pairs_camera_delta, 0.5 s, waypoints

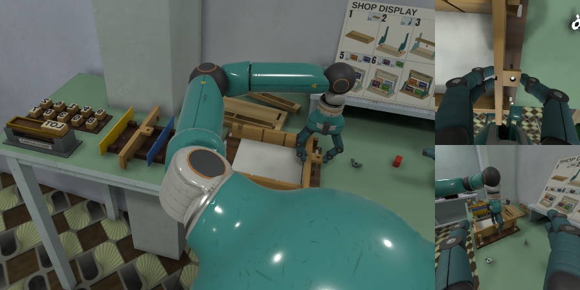R 484 -14 756, -72 -41 56, 70 -42 58, 126, tips 0 -75 146, 12 74 147, -12 74 147. L 263 30 950, -6 77 63, 97 21 -16, 38, tips 0 28 145, 12 -27 146, -12 -27 147. Base. Camera 691, 5 -78 -63

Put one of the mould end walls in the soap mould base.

R: position x=+0 y=+0 z=+0 | L: position x=+0 y=+10 z=+7 rotation rx=+0.0 ry=+0.0 rz=+0.1 grip=-15 thumb thumb_x=+0 thumb_y=-17 thumb_z=-6 index index_x=+0 index_y=+14 index_z=-4 middle middle_x=+0 middle_y=+14 middle_z=-4 | base forward=+0 left=+0 turn_left=+0.0
